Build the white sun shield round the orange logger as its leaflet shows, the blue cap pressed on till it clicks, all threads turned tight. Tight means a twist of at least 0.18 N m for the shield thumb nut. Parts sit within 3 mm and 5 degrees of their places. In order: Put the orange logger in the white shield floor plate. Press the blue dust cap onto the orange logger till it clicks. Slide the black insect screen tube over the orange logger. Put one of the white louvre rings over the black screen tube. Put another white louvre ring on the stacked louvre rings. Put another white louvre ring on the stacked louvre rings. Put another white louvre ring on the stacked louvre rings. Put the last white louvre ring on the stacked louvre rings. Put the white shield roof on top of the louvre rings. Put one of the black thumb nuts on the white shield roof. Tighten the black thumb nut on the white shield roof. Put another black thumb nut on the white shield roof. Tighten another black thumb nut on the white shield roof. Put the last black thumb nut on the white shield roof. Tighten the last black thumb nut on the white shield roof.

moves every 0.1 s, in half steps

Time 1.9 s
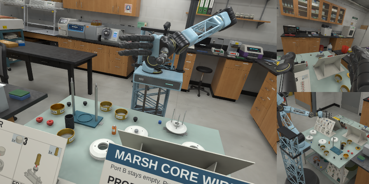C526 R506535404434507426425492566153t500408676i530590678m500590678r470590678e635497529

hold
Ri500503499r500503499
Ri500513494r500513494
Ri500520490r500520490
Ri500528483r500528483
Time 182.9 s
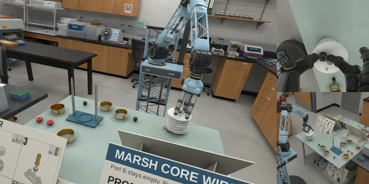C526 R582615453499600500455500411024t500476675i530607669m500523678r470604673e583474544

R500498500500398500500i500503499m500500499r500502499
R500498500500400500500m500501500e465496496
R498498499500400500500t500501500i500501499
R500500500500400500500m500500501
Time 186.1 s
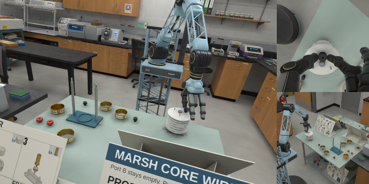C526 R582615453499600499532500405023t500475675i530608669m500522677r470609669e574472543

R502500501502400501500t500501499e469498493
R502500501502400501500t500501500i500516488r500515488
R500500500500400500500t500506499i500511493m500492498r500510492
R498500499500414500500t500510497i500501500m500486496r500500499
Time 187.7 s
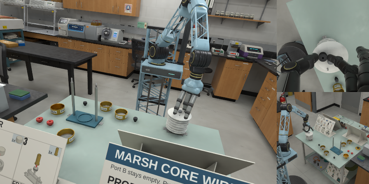C526 R582615453500600500439500421022t500476675i530601674m500522677r470601673e585474544

R499500502500448500500t500499500m500500499
R500500500500408500500t500498500
R500500500500400500500
R500500500500398500500m500499500
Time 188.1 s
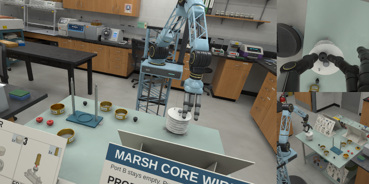C526 R583615453500600500496500400025t500475675i530602673m500523677r470602672e578473543

R500498500500398500500
R500498500500400500500e468498495
R500500500502400501500
R500500500502400501500t500501501i500523484m500500501r500523484
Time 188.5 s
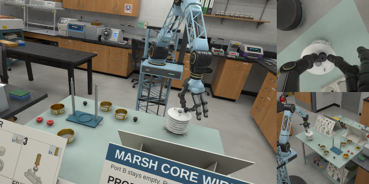C526 R583615453499600500563501422025t500474675i530603673m500522677r470602672e571472542

R498500499500400500500t500500501r500523485
R500500500500414500500t500504499i500515489m500494499r500515490
R502500501500480500500t500509497i500498502m500487496r500496503
R500500500500552500500t500511496i500492506m500484494
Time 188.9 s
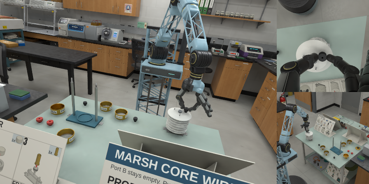C526 R583615453499600500586501450021t500475676i530620661m500520677r470619662e565472541

R500500500500594500500i500492506m500487494r500492506
R500500500500602500500t500512496i500492506m500485494r500492505
R500500500498602499500i500496502r500492505
R499498502498600499500m500485495r500492505
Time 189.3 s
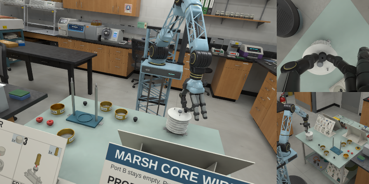C526 R582615453499600500532500405020t500476675i530606671m500519677r470609668e572472542

R499498502500600500500i500501499r500492505
R500500500500600500500i500503498r500492505e547506507
R500500500500600500500t500507498i500503498m500489496r500496502
R499498502500600500500t500501499i500502499m500497499r500503498
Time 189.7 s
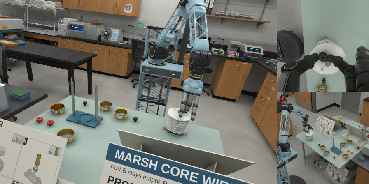C526 R582615453500600500463500407021t500477675i530603673m500520677r470601673e581473543

R500500500500586500500t500499500i500501499m500500499r500506497
R502500501500520500500t500499500m500501500r500505497
R502500501500448500500t500499500
R497500501500408500500i500497502
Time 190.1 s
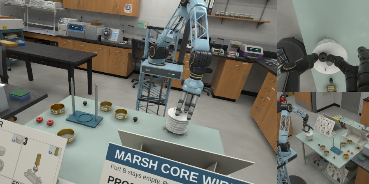C526 R583615453500600500462500408024t500475675i530604672m500523678r470607670e583474544

R497500501500400500500i500500501m500501500r500503498
R500498500500398500500t500499500
R500498500500398500500i500504498r500502499
R500498500500400500500e468496495
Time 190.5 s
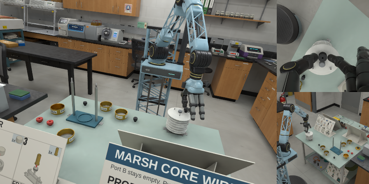C526 R582615453499600500532500405026t500474675i530605672m500524678r470610668e574472543

R500500500500400500500i500510493r500506496
R502500501500400500500t500501500i500519485m500499500r500515489
R497500501502402501500t500500501
R500500500502414501500t500504499i500509493m500494498r500507495
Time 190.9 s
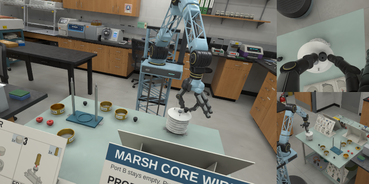C526 R582615453499600500586501448025t500474676i530622659m500523678r470623658e567472541

R501500498500480500500t500508497i500496503m500488496r500497502
R500500500498552499500t500512496i500492506m500483494r500492507
R500500500498594499500i500492506m500486495r500491507
R500500500500602500500i500492506m500486495r500493505
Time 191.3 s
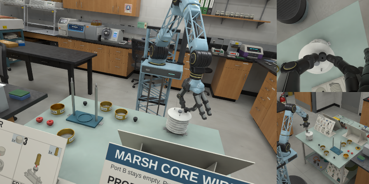C526 R583615453499600500563500423021t500476675i530615665m500520677r470613667e569472542

R500500500500602500500i500492505r500495504
R500500500500600500500i500492505r500498501
R499500502500600500500i500492505e544504507
R499500502500600500500i500492505m500485495r500499500
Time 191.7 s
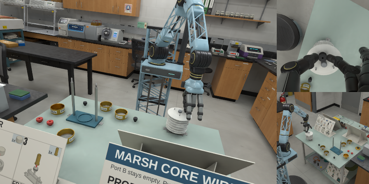C526 R582615453499600500497500400021t500477675i530605671m500520677r470608670e577473543

R499500502498600499500t500506498i500496502m500490497r500499501
R499500502498600499500t500501499i500502498m500497499r500500501
R499500502500586500500t500499500i500506496m500500499
R500500500502520501500t500499500i500505497m500500499
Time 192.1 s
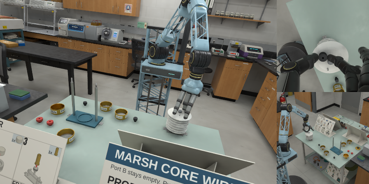C526 R583615453500600500439500421023t500476675i530606670m500522677r470607671e584474544

R499500502500448500500t500499500
R497498501500406500500t500499500m500499500
R499498502500398500500t500499500
R503498499500398500500e468496495
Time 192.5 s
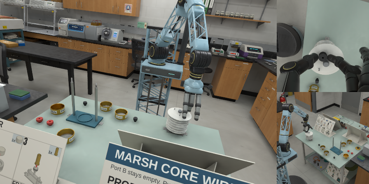C526 R583615453500600500497500400025t500475675i530607670m500523677r470606671e578473543

R500500500500400500500m500498500
R500500500500400500500
R498500499500400500500m500499500
R500500500502400501500t500501501i500518487m500500501r500518485
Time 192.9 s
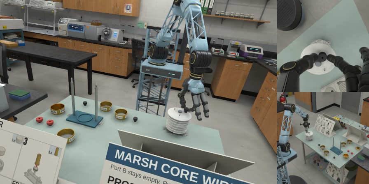C526 R582615453500600500563500422024t500474675i530608669m500522677r470607671e571472542

R502500501502402501500t500499501m500501501
R500500500500408500500t500504499i500511492m500494498r500514489
R498500499500440500500t500509497i500495504m500487495r500504497
R500500500500476500500t500511496m500484494r500497503
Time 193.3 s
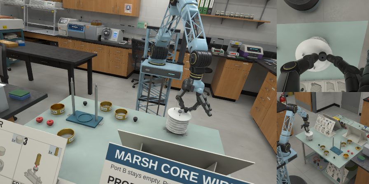C526 R582615453499600500594501465021t500476675i530619662m500520677r470619662e564472541

R502500501i500492506r500493506
Rt500510497i500492506m500485495r500492506
Ri500492505r500493505
R500498500500522500500i500492505
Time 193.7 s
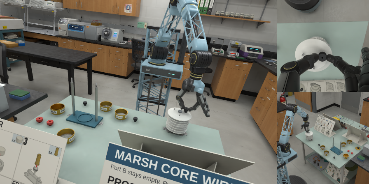C526 R583615453499600500593501464020t500476675i530609669m500519677r470608670e564472541

R500498500500560500500i500492505r500499501
R500500500500588500500i500492505
R500500500498598499500i500492505r500501499
R499500502498600499500
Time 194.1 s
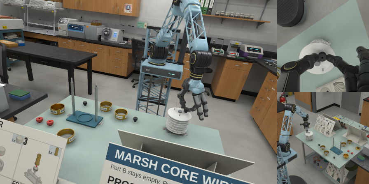C526 R582615453499600500557500418020t500476675i530600674m500519677r470607671e569472542

R499500502500602500500e546502508
R499500502500600500500i500499500r500497502
R501500503500600500500
R501500503500600500500t500509497m500486495r500496502
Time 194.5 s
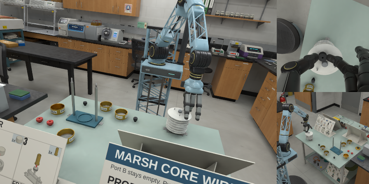C526 R582615453500600500488500401020t500477675i530598675m500520677r470605672e578473543

R502500501500600500500t500504499m500493498r500500499
R502500501500600500500t500499500m500499500r500503498
R501500503500558500500m500500499
R499500502500482500500t500498500m500500499
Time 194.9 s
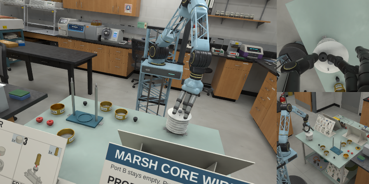C526 R583615453499600500441500419023t500476675i530598675m500522678r470607670e585474544

R499500502500422500500m500500499
R497500501500400500500t500498500
R500500500500398500500t500499500e465496496
R500498500500400500500
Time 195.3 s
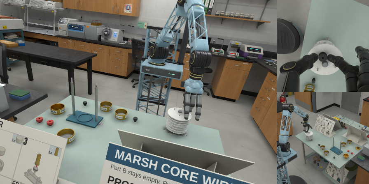C526 R583615453499600500506500400025t500474675i530598675m500523677r470607670e578473543

R500498500500400500500m500499500
R500498500500400500500
R500500500502400501500i500512493m500501501r500509493
R500500500502400501500t500503500i500526482m500498501r500517486
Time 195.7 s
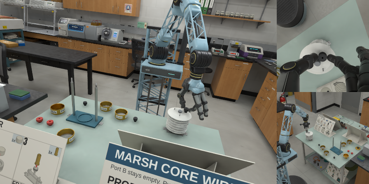C526 R583615453499600500570501428025t500474675i530604672m500523678r470611667e570472542

R500500500500400500500i500523484m500497499r500515488
R500500500500444500500t500507498i500509494m500490496r500504497
R500500500500518500500t500511496i500492506m500485494r500494505
R501500498500578500500i500492506
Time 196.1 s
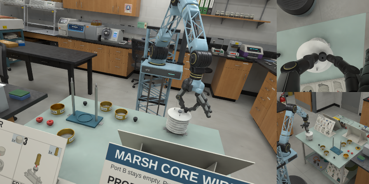C526 R583615453499600500582501443021t500476675i530616664m500520677r470618662e566472541

R500500500498600499500t500511496i500492506m500485495r500492506
R500500500498602499500i500492505r500492505
R500500500500600500500i500492505r500492505e544502507
R500500500500600500500i500492505r500492505
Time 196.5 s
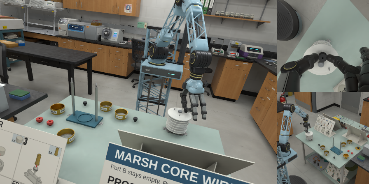C526 R583615453499600500524500403020t500476675i530607670m500520677r470609669e573473542

R500500500500600500500i500492505r500492505
R499500502498600499500t500509497i500493504m500487495r500493504
R499500502500600500500t500504499i500499500m500494498r500499500
R499498502500600500500t500499500i500505497m500499500r500505497
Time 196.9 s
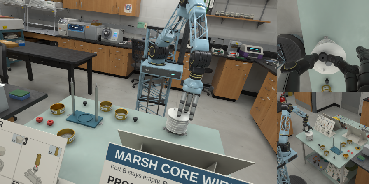C526 R582615453500600500463500407021t500477675i530600674m500521677r470602673e581474544

R500500500500558500500m500499500
R499500502500482500500t500499500m500500499
R499500502500424500500t500499500m500500499e476494497
R499500502500402500500
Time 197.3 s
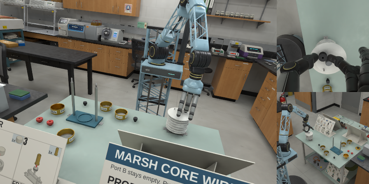C526 R582615453500600500470500405024t500475675i530606671m500523677r470608669e582474544

R502500501500398500500t500499500m500499500
R500498500500398500500
R498498499500400500500t500501500m500498500
R500498500502400501500t500501500
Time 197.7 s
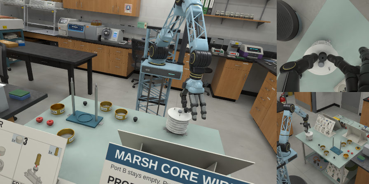C526 R583615453500600500540500408024t500475675i530606671m500522677r470608669e574472543

R500500500502400501500t500499501i500514490m500501501r500514490
R500500500500400500500t500502501i500519486m500498501r500517487
R500500500500400500500t500502499i500515489m500497499r500513490
R500500500500444500500t500507498i500501499m500490497r500501500
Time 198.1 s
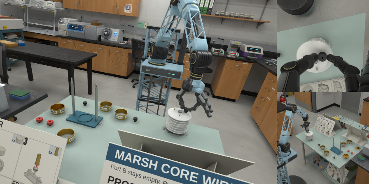C526 R583615453499600500590501456022t500475676i530623658m500520677r470623658e566472541

R500500500500520500500t500511496i500494505m500485494r500494505
R500500500500578500500i500492506r500492506
R500500500500598500500t500511497i500492506m500485495r500492506e544502507
R500500500498602499500i500492506r500492505
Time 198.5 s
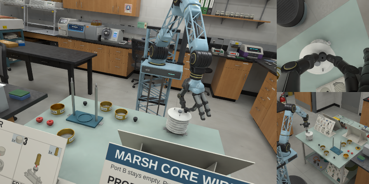C526 R583615453499600500557501418020t500476675i530614666m500519677r470614665e570472542

R500500500498602499500i500492505r500492505
R500500500500600500500i500492505r500492505
R500500500500600500500i500492505m500484494r500492505
R500500500500600500500t500509497i500493504m500486495r500493504
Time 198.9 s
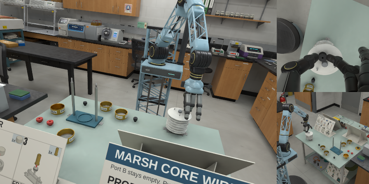C526 R583615453499600500489500401020t500477676i530604672m500520677r470604671e578473543

R499500502498600499500t500504499i500499500m500494498r500499500
R497500501500602500500t500499500i500504497m500499500r500505497
R495500504500560500500m500501500
R498500503500482500500i500504498e500498500
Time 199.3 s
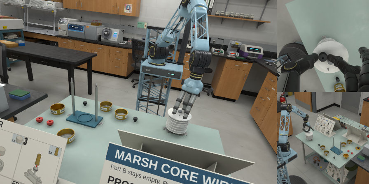C526 R583615453500600500441500419023t500476676i530606670m500522678r470607670e584474544

R499500502500422500500t500499500m500500499
R500500500500400500500t500498500m500500499
R500500500500398500500t500498500
R500498500499400502500
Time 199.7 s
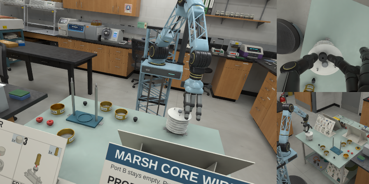C526 R582615453500600500506500400025t500474676i530607670m500522677r470608669e578473543

R500498500500400500500
R500500500502400501500
R498500499502400501500i500512491m500501501r500514490
R500500500500400500500t500504500i500517487m500498501r500517488
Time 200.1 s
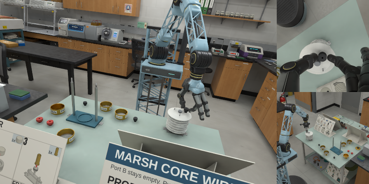C526 R583615453499600500570501428026t500474676i530613666m500523678r470615665e570472542

R499500502500402500500t500503499i500514489m500497499r500513490
R499500502t500507498i500502499m500490497r500499500
R501500498500518500500t500511496i500492506m500485494r500492506e513502501
R501500498500578500500i500492506
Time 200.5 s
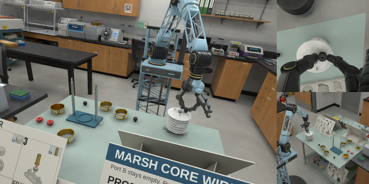C526 R583615453499600500582501443021t500476675i530617663m500520677r470617663e566472541

R500500500500600500500t500511497i500492506m500485495r500492506
R498498499498602499500i500492505r500492505
R500500500498602499500i500492505r500492505
R502500501500602500500i500492505r500492505
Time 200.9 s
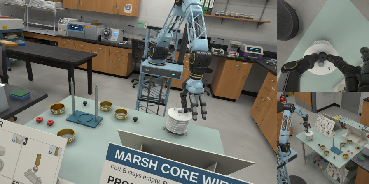C526 R583615453499600500524500403020t500477675i530608669m500520677r470608669e573472542

R500500500500600500500i500492505r500492505
R496500500500600500500t500509497i500493504m500487495r500493504e544506507
R495500501498600499500t500504499i500499500m500494498r500499500
R499500502500602500500t500499500i500505497m500499500r500505497
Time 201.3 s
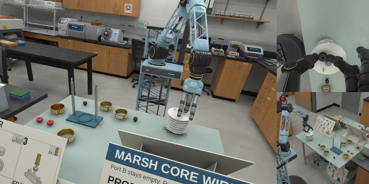C526 R583615453500600500455500411021t500477676i530602673m500521677r470602672e582474544

R499500502500580500500t500499500m500499500
R496500502500542500500t500498500m500499500
R499500502t500498500m500500499
Rt500498500m500501499
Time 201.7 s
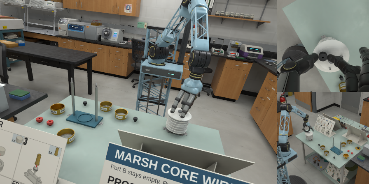C526 R582615453500600500432500427024t500475676i530607670m500522678r470607670e586474544

hold
R500500500500492500500
R500500500500460500500
R500500500500424500500
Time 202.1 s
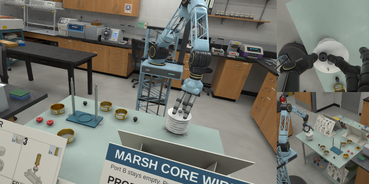C526 R583615453500600500447500415026t500474676i530607670m500523677r470607670e585474544

R500498500500404500500m500499500
R500498500500400500500
R500498500500400500500
R500500500500400500500e468496495
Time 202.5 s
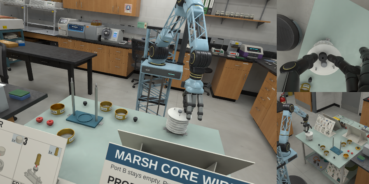C526 R583615453500600500515500401026t500474676i530607670m500523677r470607670e576473543

R500500500502400501500
R502500501502400501500
R500500500500400500500t500502500i500518487m500500501r500518487
R497500501500400500500t500501500m500501501
